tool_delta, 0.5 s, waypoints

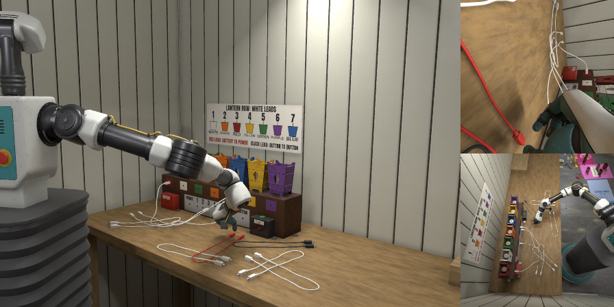R 0 488 1458, 34 76 55, -85 0 53, 11, tips 16 28 124, 15 66 126, 6 44 74, -10 41 66, -22 39 59. Base. Camera 530, 0 14 99, 100 0 0

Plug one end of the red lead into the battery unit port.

R510503531497501496499t500500500i500500500m500500500r500500500l501500499 B500500500
